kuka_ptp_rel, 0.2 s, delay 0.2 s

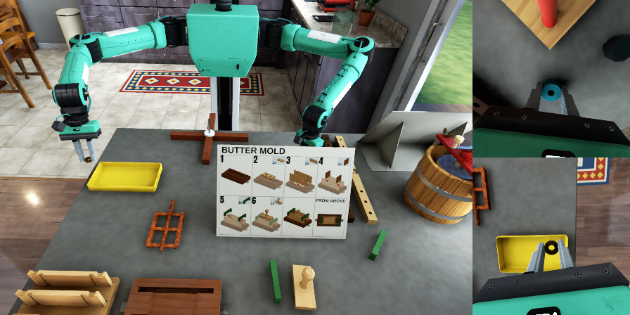R joints 93 48 -94 67 -90 74 11, 765 -430 169, 25 3 -97, 14 -99 0, 25. L joints 95 57 -118 100 88 -66 -12, 569 365 16, 1 0 -100, -82 -57 -1, 32. Torso joints 587. Base. Camera 1465 60 787, -76 1 -65, -1 100 2

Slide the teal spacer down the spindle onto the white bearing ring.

R: PTP_REL {A1 0.01, A2 0.05, A3 0.00, A4 0.08, A5 -0.01, A6 0.00, A7 0.03}
R: GRIP(0.0)
L: PTP_REL {A1 1.41, A2 0.69, A3 0.83, A4 0.96, A5 0.73, A6 -1.91, A7 -0.06}
L: GRIP(22.4)
